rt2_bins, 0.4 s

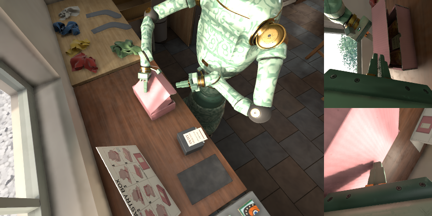R 542 -65 128, 34 42 -84, 53 66 54, 0. L 371 41 181, 79 -54 -30, -20 24 -95, 5. Base. Camera 737 533 950, -23 -45 -86, -86 50 -4

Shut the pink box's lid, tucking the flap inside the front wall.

0 128 128 128 128 128 128 254 141 87 106 120 143 121 255 128 128 128
